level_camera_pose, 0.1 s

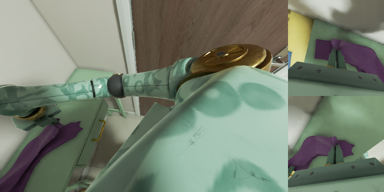R -397 438 145, -21 98 3, 68 13 73, 3. L -516 464 -97, -21 98 3, 3 -2 100, 5. Base. Camera 1345, 0 84 54, 100 0 0
R401609286479598503568513573003 L371616226479598503503498600005 B500500500

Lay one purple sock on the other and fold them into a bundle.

R406615285487599502576509565001 L374617225487599502500498600006
